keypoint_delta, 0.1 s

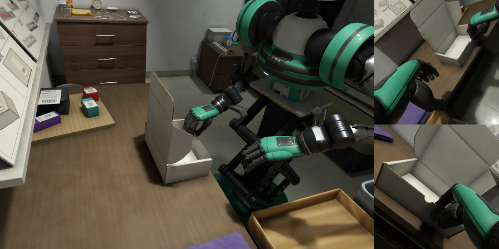R 85 583 788, -35 91 -20, -78 -41 -47, 0, tips 15 38 123, 19 51 125, 5 50 124, -12 49 122, -27 53 109. L 258 481 538, -14 98 12, 97 16 -17, 57, tips 15 -11 124, 22 -84 126, 4 -83 126, -12 -83 121, -28 -85 109. Base. Camera 1402, 6 56 83, 99 -11 0

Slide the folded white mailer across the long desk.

R500500498500500501500500501t501521491i501483492m500496498r500498499l500500500 L500501498496499502504500500t500500500i500500500m500499499r500500500l499500500 B526472556
